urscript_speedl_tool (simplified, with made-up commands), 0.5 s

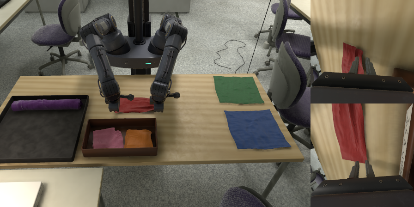R -192 880 944, 1 90 43, 0 43 -90, 18. L 26 880 943, -1 90 43, -1 43 -90, 20. Base. Camera 927, 1 67 74, 100 -1 0

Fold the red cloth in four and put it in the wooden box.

right: speedl(in_tool([0.025, -0.090, -0.002, -0.27, 0.29, 0.49]), a=5)
right: rq_move(197)
left: speedl(in_tool([-0.032, -0.003, -0.043, -0.21, 0.06, 0.53]), a=5)
left: rq_move(192)
set_base([0.000, 0.000, 0.000])
